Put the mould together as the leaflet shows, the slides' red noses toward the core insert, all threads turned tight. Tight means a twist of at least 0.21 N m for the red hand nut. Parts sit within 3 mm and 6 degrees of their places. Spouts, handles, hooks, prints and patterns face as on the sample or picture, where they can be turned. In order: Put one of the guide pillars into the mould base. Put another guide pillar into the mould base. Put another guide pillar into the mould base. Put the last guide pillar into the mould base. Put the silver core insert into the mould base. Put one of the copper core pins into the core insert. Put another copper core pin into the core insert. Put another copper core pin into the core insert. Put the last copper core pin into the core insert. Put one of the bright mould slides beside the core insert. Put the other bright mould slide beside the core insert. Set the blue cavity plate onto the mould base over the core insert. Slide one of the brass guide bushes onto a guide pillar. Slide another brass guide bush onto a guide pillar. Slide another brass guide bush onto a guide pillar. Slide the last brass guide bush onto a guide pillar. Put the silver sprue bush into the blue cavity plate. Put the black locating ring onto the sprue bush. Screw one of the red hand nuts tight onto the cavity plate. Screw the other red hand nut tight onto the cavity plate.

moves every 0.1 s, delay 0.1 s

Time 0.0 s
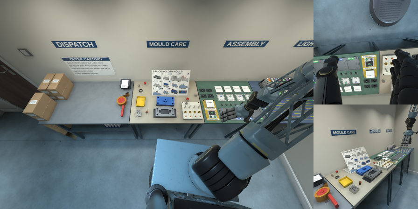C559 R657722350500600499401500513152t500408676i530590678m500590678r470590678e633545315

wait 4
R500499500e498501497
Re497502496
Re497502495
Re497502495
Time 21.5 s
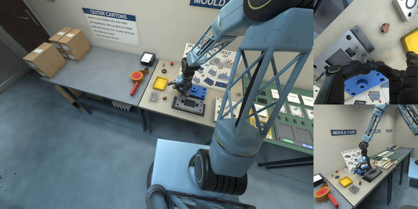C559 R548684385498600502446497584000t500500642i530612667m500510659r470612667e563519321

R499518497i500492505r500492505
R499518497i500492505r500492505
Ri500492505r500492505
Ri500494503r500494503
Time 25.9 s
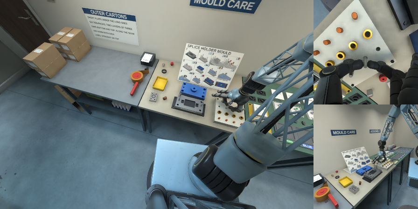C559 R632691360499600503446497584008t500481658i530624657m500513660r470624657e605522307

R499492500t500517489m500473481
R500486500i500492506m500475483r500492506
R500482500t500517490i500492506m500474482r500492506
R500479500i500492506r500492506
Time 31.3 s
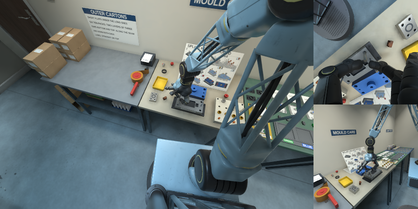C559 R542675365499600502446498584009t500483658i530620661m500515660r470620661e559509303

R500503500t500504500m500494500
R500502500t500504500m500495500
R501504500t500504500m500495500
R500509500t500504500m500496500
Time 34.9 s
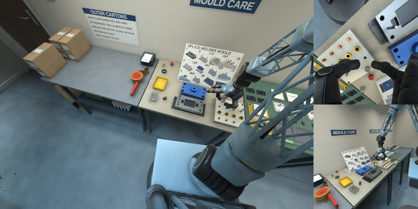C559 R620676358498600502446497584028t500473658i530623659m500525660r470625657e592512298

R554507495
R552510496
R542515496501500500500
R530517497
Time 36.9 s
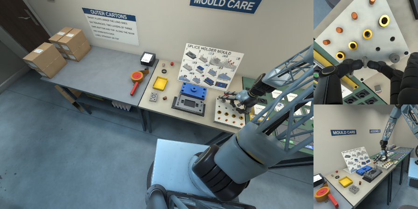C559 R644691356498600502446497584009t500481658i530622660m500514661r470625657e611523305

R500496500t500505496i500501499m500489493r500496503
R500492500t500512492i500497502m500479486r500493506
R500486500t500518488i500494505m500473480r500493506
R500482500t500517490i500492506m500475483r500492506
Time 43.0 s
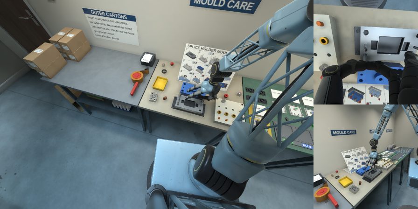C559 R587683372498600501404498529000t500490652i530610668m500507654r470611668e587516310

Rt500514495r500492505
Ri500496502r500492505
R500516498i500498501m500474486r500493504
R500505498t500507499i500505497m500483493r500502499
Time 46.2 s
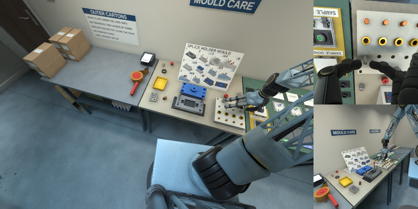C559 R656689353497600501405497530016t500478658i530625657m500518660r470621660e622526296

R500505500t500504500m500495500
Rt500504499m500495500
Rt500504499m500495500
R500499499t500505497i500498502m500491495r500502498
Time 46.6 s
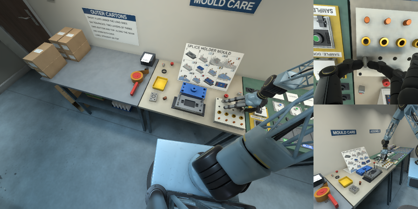C559 R656691353497600501405497530008t500482658i530625657m500513661r470621660e623526297

R500496499t500512492i500494505m500481487r500499501
R500492500t500517488i500493506m500473480r500495504
R500486500i500492506m500475482r500493505
R500482500t500517490i500492506m500473482r500492506
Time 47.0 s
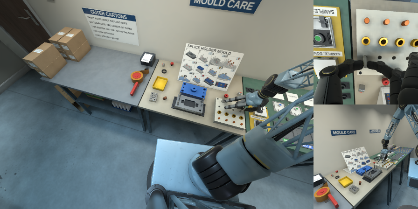C559 R656688352497600501405497530005t500483657i530618663m500512659r470616665e621525295

R500479500i500492506r500492506
R498478500i500492505r500492505
R486476500i500492505r500495503
R471474500i500492505
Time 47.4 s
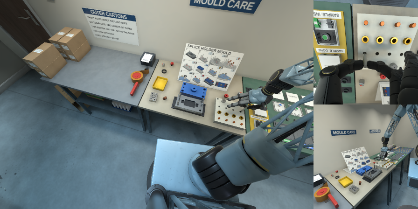C559 R652678352497600501405497530005t500483657i530607670m500512659r470606671e615520291

R455480500i500492505r500496502
R446489500500500500500i500492504r500495503
R442496501
R441498501i500496502r500496502
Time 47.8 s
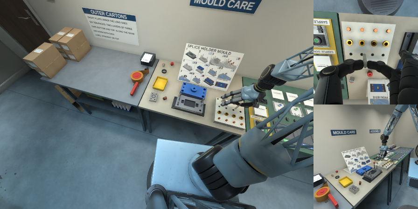C559 R633673353498600501405498530005t500483657i530599675m500512659r470602673e602513289

R441500500i500496502m500473481
R441500500
R441500500r500498501
R441500500
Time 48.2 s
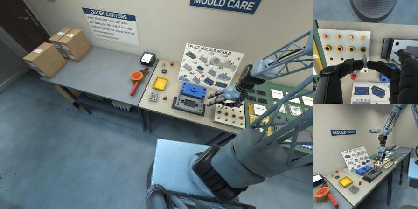C559 R609673352498600501405498530005t500483657i530595676m500512659r470599675e590509289

R441502500
R443505500
R453511500
R466515500
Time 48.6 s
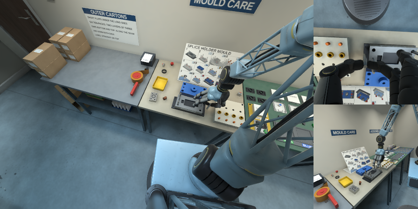C559 R586675352499600501405498530005t500483657i530595676m500512659r470598675e581507292

R482511500
R494504500
hold
hold
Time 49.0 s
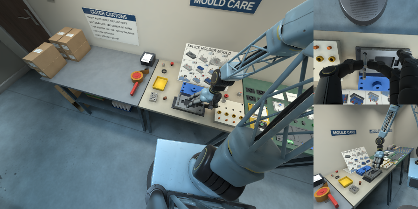C559 R581678352498600501405498530005t500483657i530595676m500512659r470598675e581508295

hold
hold
R501503502500500502500
R501507503500500503500
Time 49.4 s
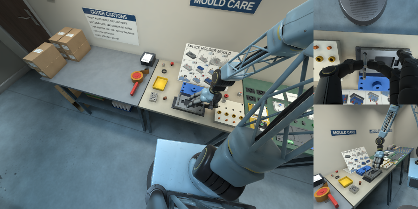C559 R581679353497600501405497530005t500483657i530595676m500512659r470598675e582509295

R501509502
R500508501
R499508500
R500510500
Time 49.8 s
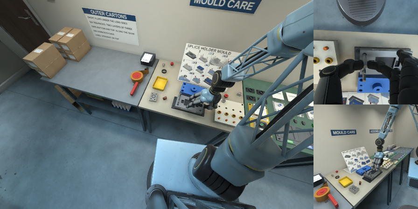C559 R581682353495600501405495530005t500483656i530595676m500512659r470598675e584510299

R500509500
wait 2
R500504500t500509496m500485492
R500501500t500500501m500499500
R500499500t500499500
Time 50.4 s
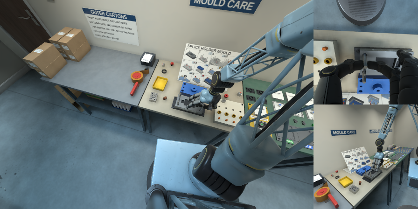C559 R581682353495600501405495530006t500483656i530595676m500512659r470598675e585511299

R500496500m500500501
R500486500t500499500m500500499
R500476500t500499499m500500499
R500480499t500497499m500502499
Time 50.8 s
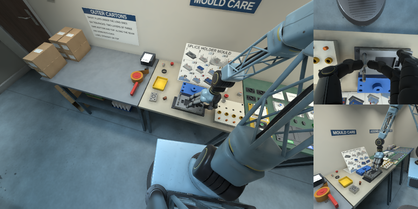C559 R581679353495600501405495530009t500481657i530595676m500513659r470598675e582508293

Rt500497500i500511494m500505500r500510494
R500500501t500498501i500517491m500505501r500516490
Ri500523486r500516490
Rt500502501i500521485m500499501r500519486
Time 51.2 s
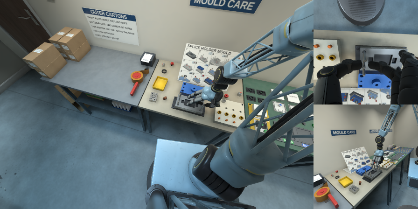C559 R581675353495600501405495530015t500479657i530608670m500518659r470609669e581507292

R500501500500500499500t500506501m500496501
R500501499500500497500
R499501499t500505500m500495500
R500501500t500504500m500495500
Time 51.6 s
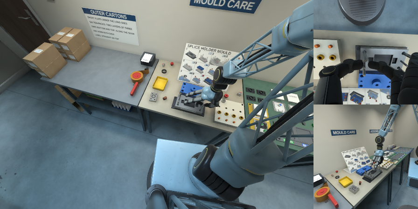C559 R581675353497600501405497530008t500483658i530624658m500515660r470624658e580507292

R501502500t500503500m500495500
R500503500t500504500m500495500
R499507499t500504500m500495500
R500513500t500504500m500497500
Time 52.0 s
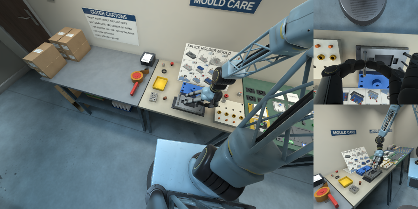C559 R581676353498600501405497530000t500487658i530624657m500509660r470624657e581508294

R500515500t500501499m500496498
R500519499t500507496i500497502m500486492r500495504
R500521499t500513492i500494505m500476485r500493506
R500520499t500516491i500492506m500472481r500493506
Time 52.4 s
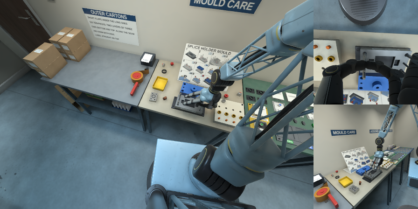C559 R581680353498600501405498530000t500490655i530622659m500507657r470622659e582510298

R500520499i500492506r500492506
R500519498i500492506r500492506
R500519498i500492505m500473484r500492506
Ri500492505r500492505
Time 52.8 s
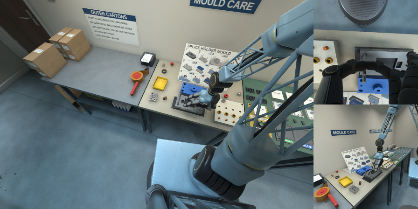C559 R581683354498600502405498530000t500491652i530613666m500508654r470613666e583511301

Rt500514495i500492505r500492505
Ri500492505r500493504
R500515499i500493504m500473486r500494503
R500504499t500506504i500502499m500484499r500502499
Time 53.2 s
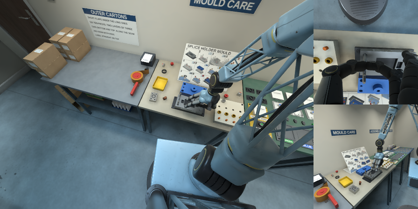C559 R581683354498600502405498530000t500490652i530603673m500508654r470603672e583511301

R500492499t500482518i500515491m500508512r500514491
R500485498t500466521i500516489m500535520r500520486
R498482499t500464517i500515489m500535515r500518487
R491479504t500472509i500509492m500530510
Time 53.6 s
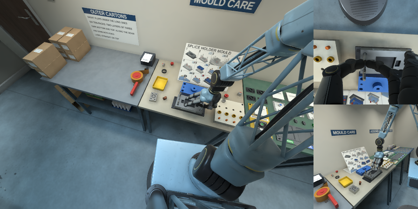C559 R581678353498600501405498530029t500472670i530616665m500524671r470617663e581508294

R481478509500499500500t500486503i500510491m500514503
R468483513
R459491516499499500500t500499499i500505496
R456497518
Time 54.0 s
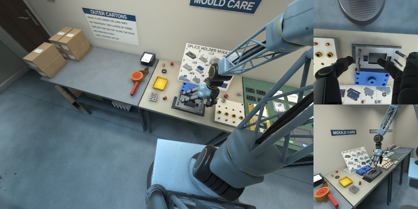C559 R572671357498600501404498529071t500451676i530621660m500545677r470624658e574506292

R455501519500499500500i500504496
R455502519i500502498
R455503518500498501500i500501499
R455503518
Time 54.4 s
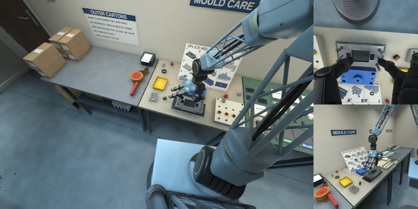C559 R553671365499600501404499528069t500452675i530625657m500545677r470624658e569508299

R456504518500498500500
R455503518
R455503519
R456503518500499501500
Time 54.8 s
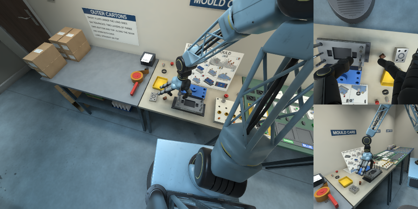C559 R534672372499600500403499526069t500453675i530625657m500545677r470624658e563512308

R456504518500498501500
R455504518
R456505518501499500500
R457509518501499500500
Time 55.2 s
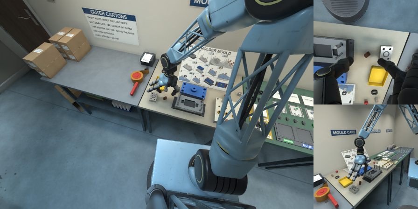C559 R516673380499600500403499524069t500453675i530625657m500545677r470624658e555517318

R459515517500498500500
R464524514
R471531511
R482532507
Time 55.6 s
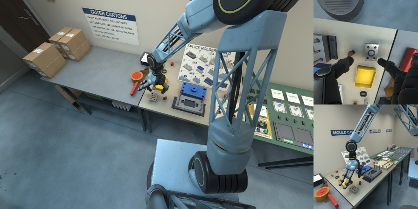C559 R500681386500600499402500522069t500453675i530625657m500545677r470624658e546525330

R492528503501499501500
R499517501
hold
hold
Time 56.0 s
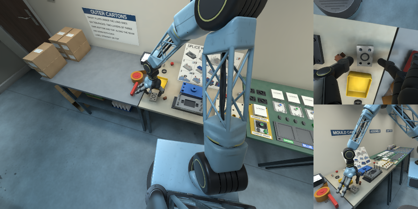C559 R496691388499600500402500521069t500453675i530625657m500545677r470624658e543530335

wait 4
R501500500
hold
hold
hold
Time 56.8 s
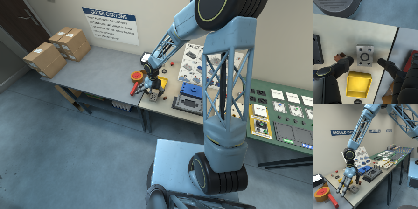C559 R496691388499600500402499521069t500453675i530625657m500545677r470624658e544530335

R500509500500500499500t500503495m500497495
R501518501t500505493m500495493
R501525501t500504493m500496493
R501525501500499500500t500504492m500496492
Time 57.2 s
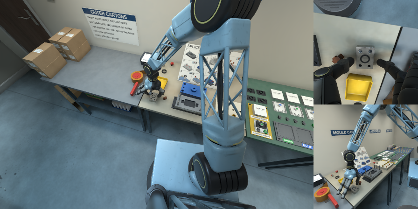C559 R497697388500600500402500521060t500457669i530625657m500540670r470624658e541533338

R501518499t500503493m500496492
R500511500m500496492
R500505500t500500501m500496495
R500502500t500501505i500499501m500496500
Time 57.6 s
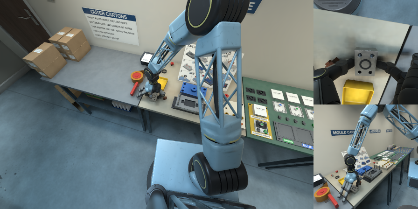C559 R497703388500600500402500521053t500459663i530625657m500536661r470624658e539537342

Rt500509503i500494505m500486498r500498502
Rt500518498i500493506m500477494r500494505
Rt500520495i500493506m500474491r500490508
Rt500519493i500492506m500474486r500491507
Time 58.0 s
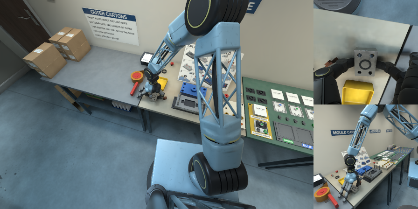C559 R497702388500600500402500521050t500461667i530619662m500534663r470618663e539536342

Rt500519490i500492506m500474487r500492506
Ri500492506r500492505
Ri500492505m500475488r500492505
Ri500492505r500493505
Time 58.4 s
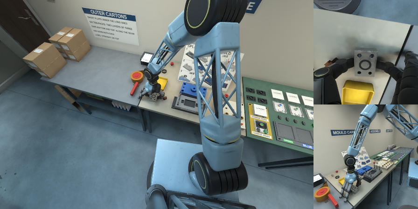C559 R497703388501600500402501520049t500461665i530610669m500533661r470608670e539537342

Ri500494504r500492504
Ri500493504m500476490r500494503
Ri500494503r500498501
Ri500496502r500494503
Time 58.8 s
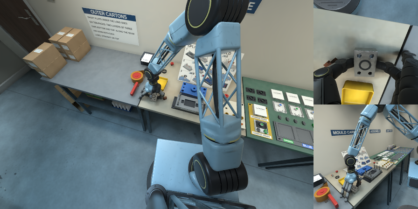C559 R496703388499600500402499520049t500461664i530605672m500533661r470605671e540537342

Ri500495503
R501496500i500494503
R501492500
R501487500i500496502r500494503
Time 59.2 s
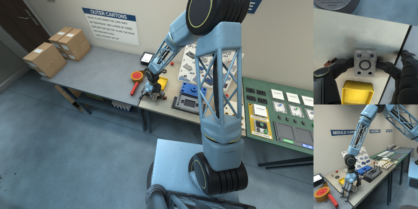C559 R497702388499600500402499520049t500461664i530601674m500533661r470601674e540536341

R500481500500501499500i500496502m500477490r500495502
R501469499500507499500
R503455499500513500500i500497501r500497501
R507449497500517500500
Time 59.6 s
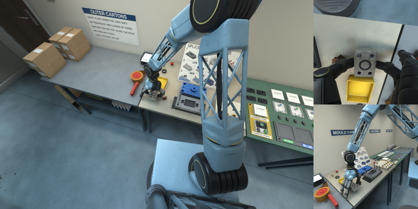C559 R497691388500600500404500530049t500461664i530597676m500533661r470596676e542529334

R512451496500519500500t500520492i500498501m500477491
R517457495499520500500
R523463494499520500500
R529471492499520500500
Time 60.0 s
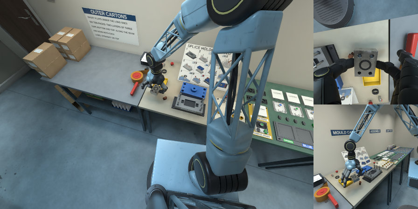C559 R504673386500600500417500555049t500461664i530595676m500534662r470595676e547519320

R533479490500520500500
R536486490500520499500
R536492489499519499500
R536496489499519500500
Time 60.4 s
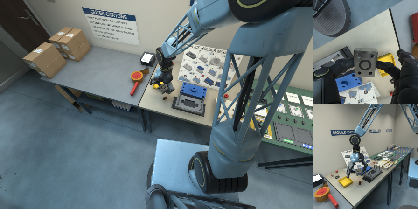C559 R518667382500600500436500577049t500461664i530595676m500534662r470595676e551513311

R537498489500520500500
R537497489500520499500
R536497489500519499500
R536498490500519500500
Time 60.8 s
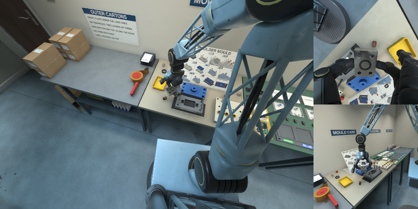C559 R533667377500600500460500592049t500461664i530595676m500534662r470595676e555510305

R537498489500520500500
R538499489499520500500
R538501488499520499500
R539507489500520499500
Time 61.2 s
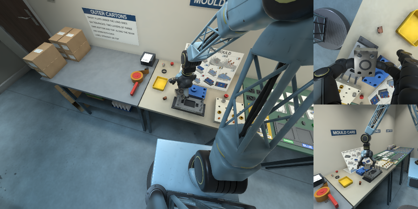C559 R549668373500600500489500599049t500461664i530595676m500534662r470595676e558508301

R537514489500520500500
R532524490500519500500
R526533492500519499500
R516536495500517499500
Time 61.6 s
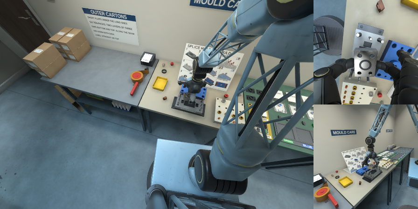C559 R563680368500600500521500598049t500461664i530595676m500534662r470595676e561511307

R509533498500514500500
R503519499
R501505499500502499500
R499497499
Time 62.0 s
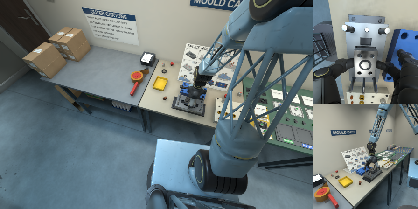C559 R565688368500600500530500595049t500461664i530595676m500534662r470595676e561516316

Rt500520491m500477492
hold
R500501499502500500500
R500503499504499501500m500475490
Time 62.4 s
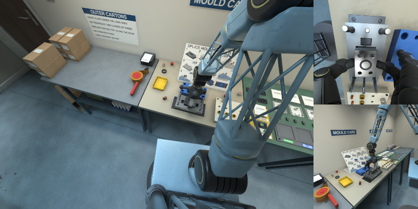C559 R565688368501600501530499595050t500462663i530595676m500535663r470595676e561516316

R500505499
R501505500502500500500
R499506500
R499504500
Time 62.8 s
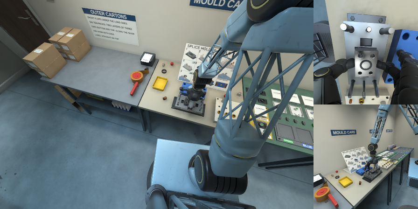C559 R565691368501600504529496596049t500463663i530595677m500535663r470595676e562517318

R500504500
hold
hold
R500500501
